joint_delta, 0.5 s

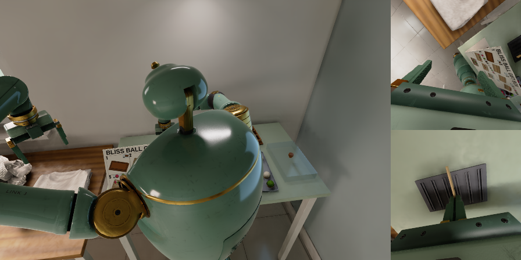R joints 74 42 -89 85 -131 92 57, 503 -256 82, 1 -1 -100, -64 -77 0, 2. L joints 137 51 -112 101 160 -121 88, 426 278 433, 0 0 -100, 0 -100 0, 110. Torso joints 415. Base. Camera -295 303 891, 56 -56 -61, -72 -69 -3

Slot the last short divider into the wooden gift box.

R473704506634523464442498 L500500500501500500501500 B500500500
